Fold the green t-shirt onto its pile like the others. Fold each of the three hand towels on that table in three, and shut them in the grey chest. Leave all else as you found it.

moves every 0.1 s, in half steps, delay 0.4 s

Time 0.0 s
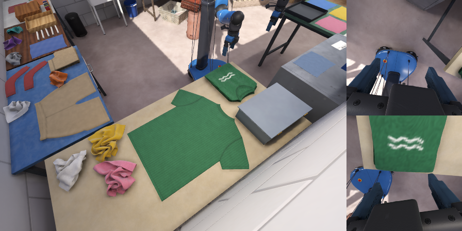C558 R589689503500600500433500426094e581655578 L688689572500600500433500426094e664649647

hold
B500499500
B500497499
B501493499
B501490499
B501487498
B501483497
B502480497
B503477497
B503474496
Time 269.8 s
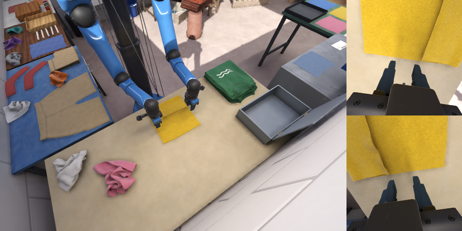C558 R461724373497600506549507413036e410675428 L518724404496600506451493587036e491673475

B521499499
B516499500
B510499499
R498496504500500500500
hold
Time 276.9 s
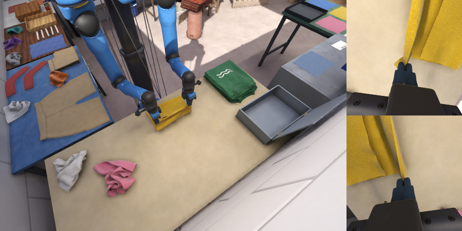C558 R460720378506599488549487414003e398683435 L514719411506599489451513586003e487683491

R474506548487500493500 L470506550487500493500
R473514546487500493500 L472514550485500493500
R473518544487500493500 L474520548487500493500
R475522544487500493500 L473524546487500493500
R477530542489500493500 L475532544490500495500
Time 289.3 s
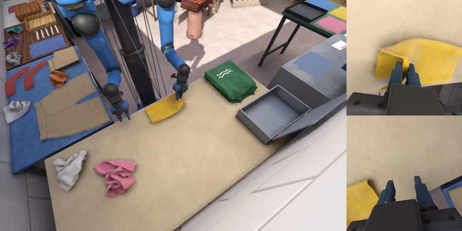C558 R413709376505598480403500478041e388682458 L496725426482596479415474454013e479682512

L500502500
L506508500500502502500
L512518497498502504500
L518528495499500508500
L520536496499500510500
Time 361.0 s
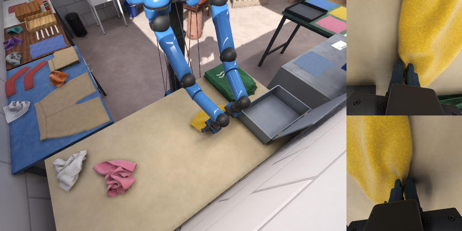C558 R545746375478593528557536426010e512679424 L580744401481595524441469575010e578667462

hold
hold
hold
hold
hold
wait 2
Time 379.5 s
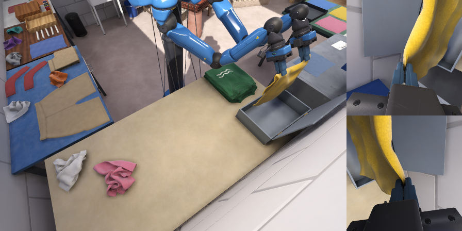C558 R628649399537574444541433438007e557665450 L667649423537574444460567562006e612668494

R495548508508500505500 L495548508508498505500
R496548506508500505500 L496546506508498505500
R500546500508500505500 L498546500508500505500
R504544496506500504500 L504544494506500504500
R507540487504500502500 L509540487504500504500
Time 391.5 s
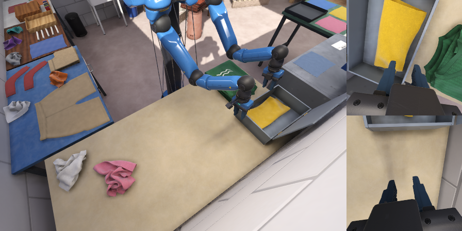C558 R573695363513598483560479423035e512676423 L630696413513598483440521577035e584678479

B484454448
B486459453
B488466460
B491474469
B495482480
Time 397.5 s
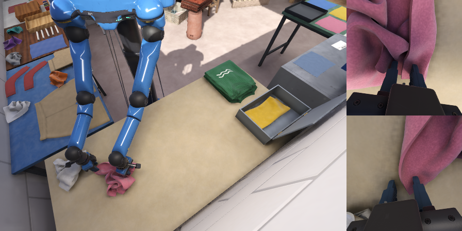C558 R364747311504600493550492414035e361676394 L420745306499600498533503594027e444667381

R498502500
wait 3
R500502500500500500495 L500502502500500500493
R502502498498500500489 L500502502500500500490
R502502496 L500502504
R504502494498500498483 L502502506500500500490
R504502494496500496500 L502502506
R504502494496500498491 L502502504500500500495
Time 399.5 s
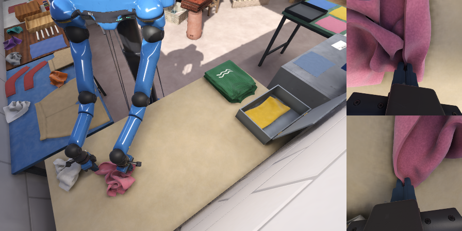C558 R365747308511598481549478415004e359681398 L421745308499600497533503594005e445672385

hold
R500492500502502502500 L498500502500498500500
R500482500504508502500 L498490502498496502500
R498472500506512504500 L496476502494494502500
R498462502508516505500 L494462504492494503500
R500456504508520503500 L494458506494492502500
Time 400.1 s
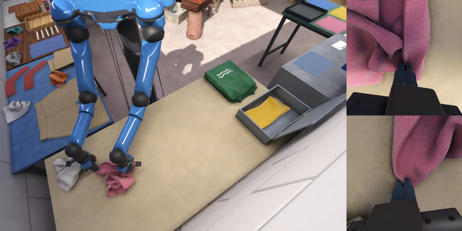C558 R366746308511597480548478415004e359682399 L421744309499600497532503595003e445673386

R500456504504522502500 L496460506496490500500
R500458506504524502500 L498460504498490500500
R499462508504524502500 L498464504498490500500
R500468506502520500500 L498470504498492500500
R500478506502514500500 L498478502498494500500
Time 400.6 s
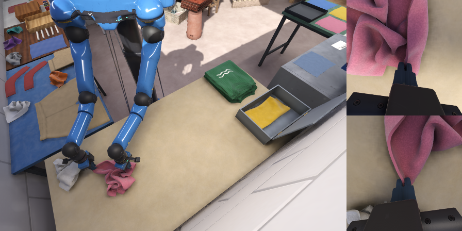C558 R366736309505599485534484407004e361680398 L419735310498600492526509596003e446679391

R500488502 L500488500
L500496500500498500500
hold
hold
L500500502
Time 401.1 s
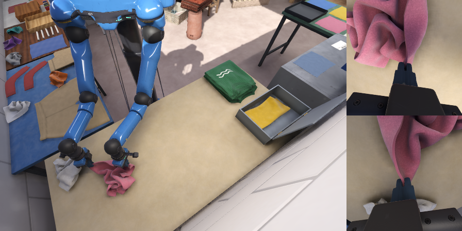C558 R365729310502599486519486403004e361680398 L419729310498599490520510597003e445680392

R500494502500504500500 L502494500500498500500
R500478502498508500500 L504480498498494500500
R500458502498514500500 L508460495496490500500
R500438502498522500500 L510442493494486500500
R502426500494524500500 L511428491490484501500
R502422502492522499500 L514424493488486503500
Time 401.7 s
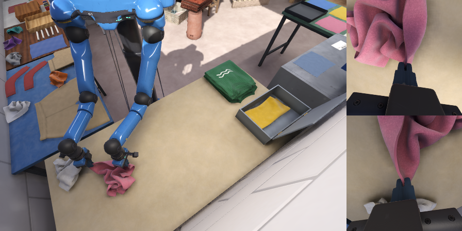C558 R365729310502599487518486403004e362680397 L419728310498599490519510598003e445680392

R502422502488518499500 L515424493484490501500
R502422500480512502500 L515424493478496502500
R504424500474506502500 L512424493474500502500
R506422500472502502500 L514422493472502502500
R506420500472502502500 L514420493472502500500
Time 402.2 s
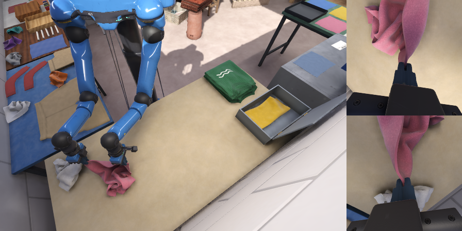C558 R366710310499598480498480402004e363679397 L422710308498598480506520598003e446680391

R504422500472502502500 L512420493472502500500
R504422498472502502500 L508420493472504502500
R502420496474502502500 L507420491474502502500
R502420496478502502500 L509420491476502502500
R504420496478500502500 L507420491478502502500
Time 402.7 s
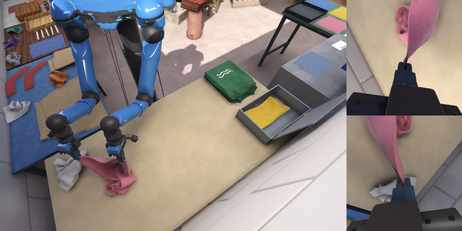C558 R367688310496590457494456410004e364683400 L426688306497590457506543590003e447682393

R504420494478500502500 L507420491478500502500
R502418494478502502500 L505418492476500502500
R502424496478502502500 L506424494478502502500
R502440496482500501500 L504440496484502501500
R502460496488500501500 L502460496488500501500
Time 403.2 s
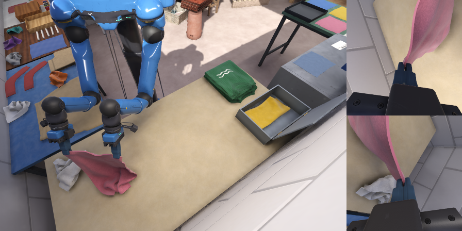C558 R368666309494578437494437423004e366680398 L428666304494578437507563578003e447680391

R500482498 L500482498
hold
L500500500
hold
R500498502 L500498500
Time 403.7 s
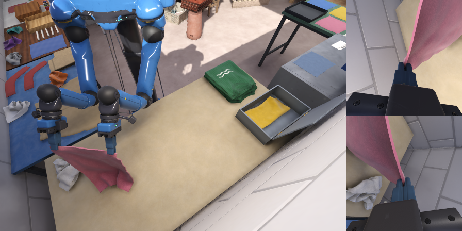C558 R368650308493567426494426433004e367677396 L429650302493567426506574567003e446677389

R500488502e500488500 L500488502e500490500
R500472500e500474500 L500474502e500474502
R500458502e500460500 L500458502e500462500
R500450502e500454496 L500450502e500454496
R500448502e502452494 L500448502e500452494
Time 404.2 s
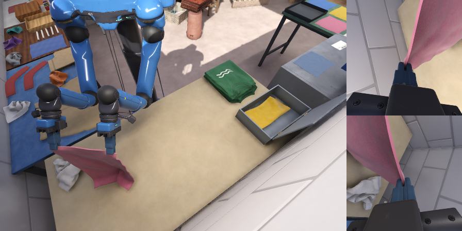C558 R368650308493567426494426433004e367677396 L429650302493567426506574567003e446677388

R500456502e500458498 L500456500e500458498
R500458500e500460500 L500458500e500460500
R500460500e500460500 L500458500e500460500
R500462500e500462500 L500460500e500462502
R500462502e500462502 L500462502e502462502
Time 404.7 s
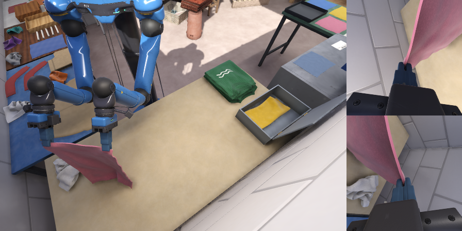C558 R368638308493567426494426433004e367664395 L429638302493567426506574567003e446664388

R500464502e500464504 L500466502e502464504
R500476500e498472506 L500476500e503474508
R500490500 L500490500
hold
hold
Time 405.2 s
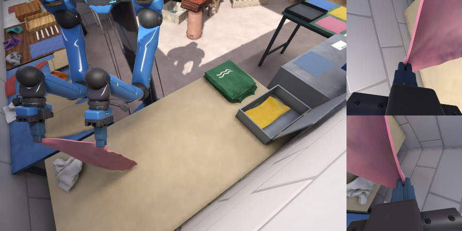C558 R368627308493567426494426433004e367654395 L429627302493567426506574567003e446654388

hold
hold
hold
hold
hold
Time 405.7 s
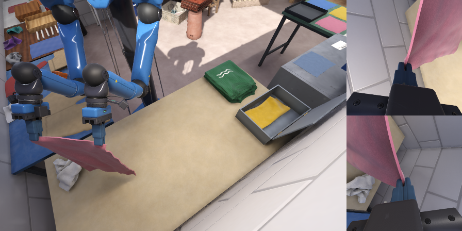C558 R368625308493567426494426433004e367652396 L429625302493567426506574567003e446652389

hold
hold
hold
hold
hold
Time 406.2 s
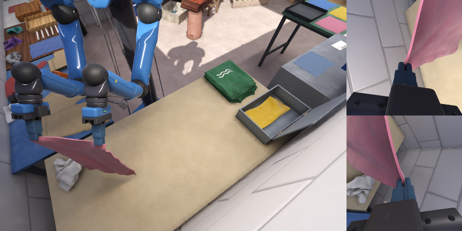C558 R368625308493567426494426433004e367652396 L429625302493567426506574567003e446652388

hold
hold
hold
hold
hold
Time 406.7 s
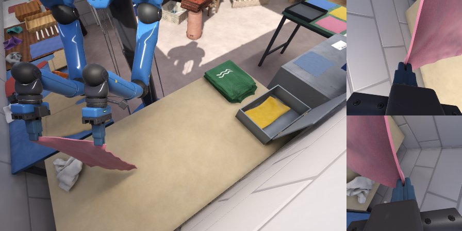C558 R368625308493567426494426433004e367652396 L429625302493567426506574567003e446652388

hold
hold
hold
hold
hold
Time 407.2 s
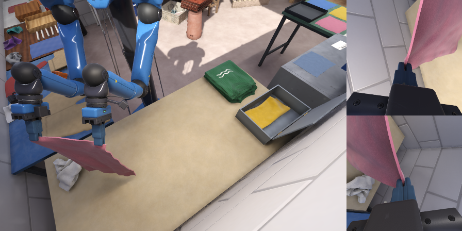C558 R368625308493567426494426433004e367652396 L429625302493567426506574567003e446652388

hold
hold
hold
hold
hold
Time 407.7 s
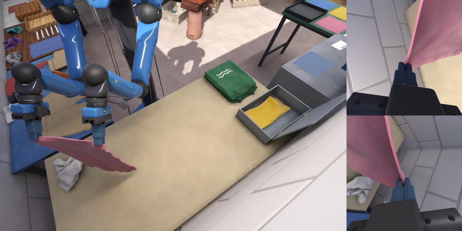C558 R368625308493567426494426433004e367652396 L429625302493567426506574567003e446652388

hold
hold
hold
hold
hold
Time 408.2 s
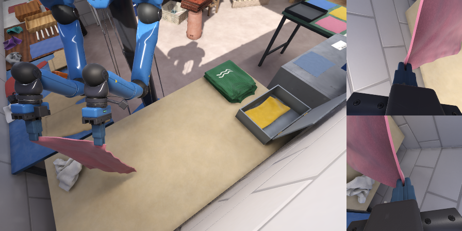C558 R368625308493567426494426433004e367652396 L429625302493567426506574567003e446652388

hold
hold
hold
hold
hold
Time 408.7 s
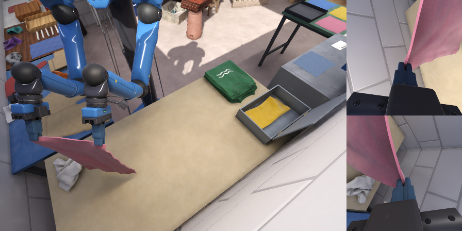C558 R368625308493567426494426433004e367652396 L429625302493567426506574567003e446652388

hold
B500501501
B499503507
B497507517
B495512529
B493517541
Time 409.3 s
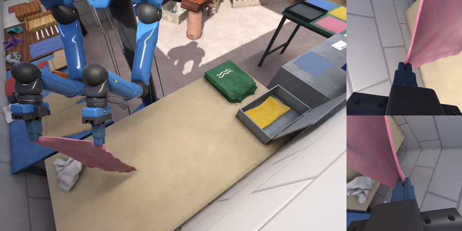C558 R368625308493567426494426433004e367652395 L429625302493567426506574567003e447652389

B492522552
B490525561
B489527567
B487529572
B487530575
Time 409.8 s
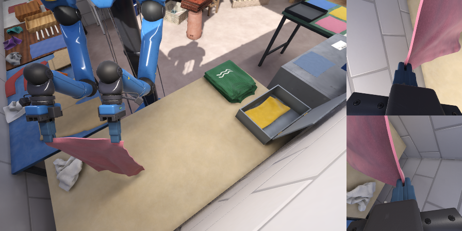C558 R392626306501567426501426433004e386652393 L453625306501567426499574567003e465652396

B487530575
B487529575
B488528570
B489526564
B491523556
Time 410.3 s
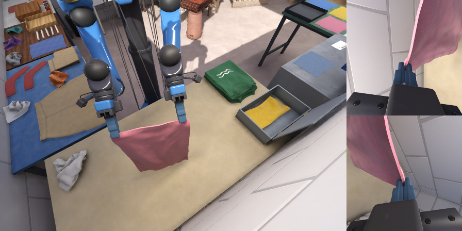C558 R449626310518567428517426435004e418652393 L508626326519567428483574565003e495652413

B493519547
B495514537
B496510524
B498505512
hold
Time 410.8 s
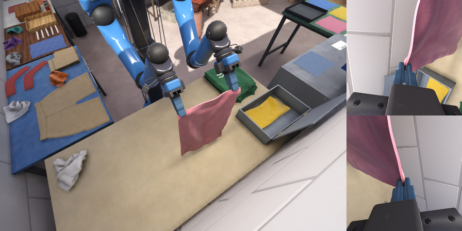C558 R510625333537567436534426442004e460652405 L563625365537567436466574558003e528652446

hold
hold
hold
hold
hold
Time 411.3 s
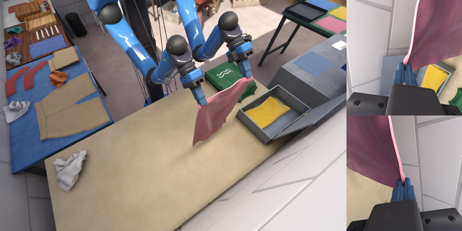C558 R522625341541567438538426445004e466652408 L573625375541567438463574556003e532652452

hold
hold
hold
hold
hold
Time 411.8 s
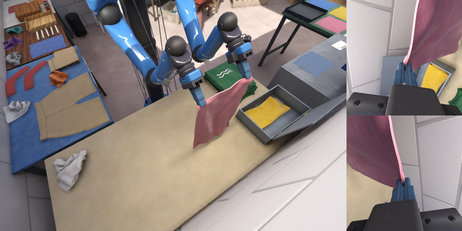C558 R522625340541567438538426445004e466652408 L573625375541567438463574556003e532652452

hold
hold
hold
hold
hold
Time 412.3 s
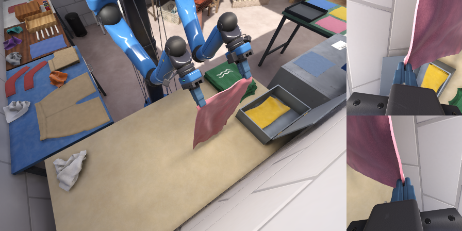C558 R522625340541567438538426445004e466652408 L573625374541567438463574556003e532652452

hold
hold
hold
hold
hold
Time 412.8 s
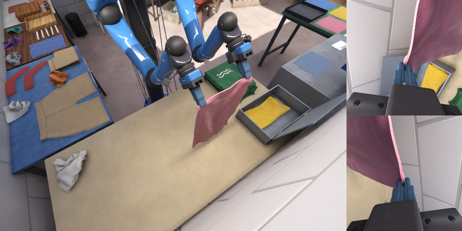C558 R522625340541567438538426445004e466652408 L573625374541567438463574556003e532652452

hold
hold
hold
hold
hold
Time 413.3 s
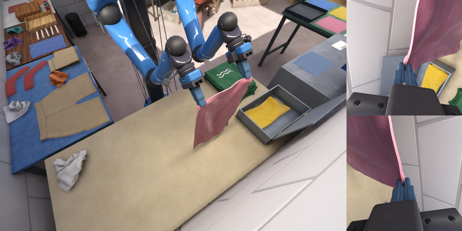C558 R522625340541567438538426445004e466652408 L573625374541567438463574556003e532652452

hold
hold
hold
hold
hold
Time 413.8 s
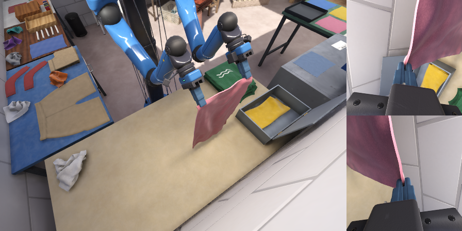C558 R522625340541567438538426445004e466652408 L573625374541567438463574556003e532652452

hold
hold
hold
hold
hold
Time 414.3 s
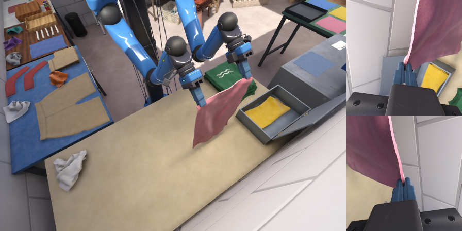C558 R522625340541567438538426445004e466652408 L573625374541567438463574556003e532652452

hold
hold
hold
hold
R507502485504500504500 L509502487504500504500
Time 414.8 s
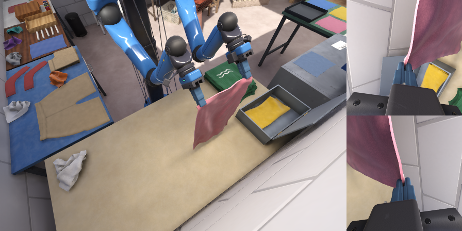C558 R522625340541567438538426445004e466652408 L573625374541567438463574556003e532652452

R514508471511500507500 L518508473511500507500
R519518460519502511500 L525520462517500513500
R521532458523502514500 L527534458521500516500
R518548469523500514500 L522548468521502516500
R509562487519500513500 L511560487519502513500
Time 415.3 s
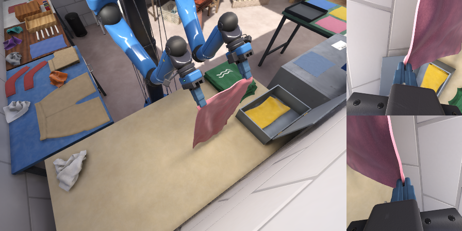C558 R523626338540569440539428443004e467649405 L574626373540569440461572558003e533649450

R491562513511500507500 L491562515511500507500
R477554536 L477556536
R469552546 L469552546502500500500
R469552546500500500500 L469550546
R469554542502500502500 L471554542502500502500
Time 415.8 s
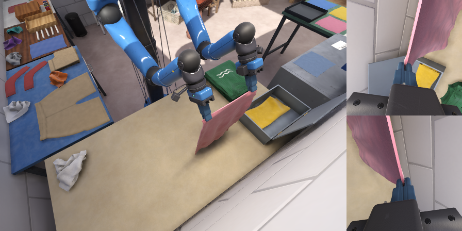C558 R527639330530584454546445430004e468644401 L579639365530584454454555570003e536644447

R471554540 L473554542
R473554542502500502500 L471554542502500502500
R471552544 L471552544
R469548546502500502500 L471550546502500502500
R467548547 L469548546
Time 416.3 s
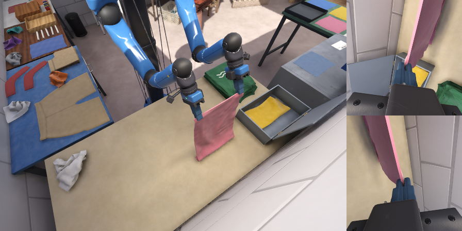C558 R519653342530584455547446430004e460660412 L571653377529584455453554570003e530659459

R469550544502500502500 L469550546504500502500
R469552544 L469552544
R471552544504500502500 L469552544504500502500
R471552544506500504500 L471552544506500504500
R469552544506500506500 L471552544506498504500
